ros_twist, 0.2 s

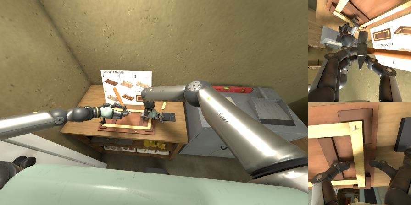R 532 73 30, 0 0 -100, 1 -100 0, 42, tips 0 -31 129, 23 102 129, 0 29 131, -23 102 129. L 488 232 220, 53 -68 -50, 76 64 -6, 13, tips 0 19 143, 23 -13 144, 0 -12 145, -23 -58 147. Base. Head 5 52. Camera 131 10 766, 62 5 -79, 8 -100 0

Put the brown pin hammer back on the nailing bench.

right_twist: {linear: {x: -0.006, y: -0.015, z: 0.099}, angular: {x: 0.00, y: 0.00, z: 0.00}}
right_gripper: {position: 0.037}
right_thumb: {thumb_x: 0.000, thumb_y: 0.013, thumb_z: -0.004}
right_index: {index_x: 0.000, index_y: 0.000, index_z: 0.000}
right_middle: {middle_x: 0.000, middle_y: -0.011, middle_z: -0.005}
right_ring: {ring_x: 0.000, ring_y: 0.000, ring_z: 0.000}
left_twist: {linear: {x: 0.000, y: 0.000, z: 0.000}, angular: {x: 0.00, y: 0.00, z: 0.00}}
left_gripper: {position: 0.000}
left_thumb: {thumb_x: 0.000, thumb_y: 0.000, thumb_z: 0.000}
left_index: {index_x: 0.000, index_y: 0.000, index_z: 0.000}
left_middle: {middle_x: 0.000, middle_y: 0.000, middle_z: 0.000}
left_ring: {ring_x: 0.000, ring_y: 0.000, ring_z: 0.000}
cmd_vel: {linear: {x: 0.000, y: 0.000}, angular: {z: 0.00}}
head: {pan: 0.00, tilt: 0.00}
